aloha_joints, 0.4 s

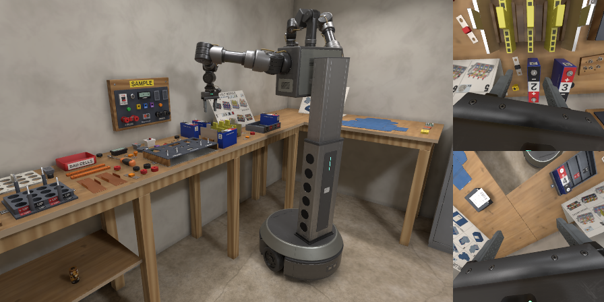R joints 144 24 -136 86 -77 49 137, 534 -308 1333, 0 0 -100, 0 100 0, 110. L joints 108 58 -121 105 -73 6 138, 474 439 1031, 0 0 -100, -4 100 0, 63. Torso joints 841. Base. Camera -1148 1289 1321, 82 -49 -30, -52 -86 0
[1.888, 1.010, -2.105, 1.833, -1.276, 0.097, 2.402, 0.57, 2.521, 0.416, -2.378, 1.504, -1.352, 0.856, 2.395, 1.00, 0.841, 0.000, 0.000, 0.000]

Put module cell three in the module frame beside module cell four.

[1.882, 1.035, -2.175, 1.443, -1.265, 0.198, 2.166, 0.57, 2.521, 0.415, -2.379, 1.502, -1.352, 0.857, 2.393, 1.00, 0.841, 0.000, 0.000, 0.000]
